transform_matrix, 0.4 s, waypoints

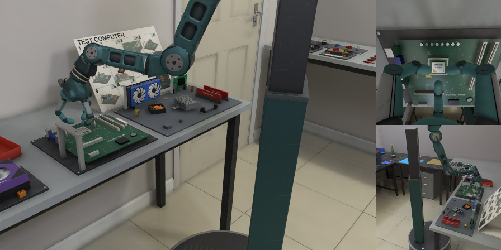R 529 47 47, 1 0 -100, -85 -52 -1, 33, tips 0 -24 136, 22 13 136, -22 13 136. Base. Camera -83 1042 579, 21 -88 -43, -97 -25 2
matrix: 0.519 -0.855 0.006 0.529 -0.855 -0.519 0.004 0.047 0.000 -0.007 -1.000 0.047; gripper: 0.033; thumb: 0.000 -0.024 0.136; index: 0.022 0.013 0.136; middle: -0.022 0.013 0.136
base: 0.000 0.000 0.000

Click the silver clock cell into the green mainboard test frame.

matrix: 0.345 -0.904 0.252 0.503 -0.929 -0.367 -0.041 -0.013 0.130 -0.220 -0.967 0.080; gripper: 0.017; thumb: 0.000 -0.018 0.136; index: 0.014 0.008 0.136; middle: -0.014 0.008 0.136
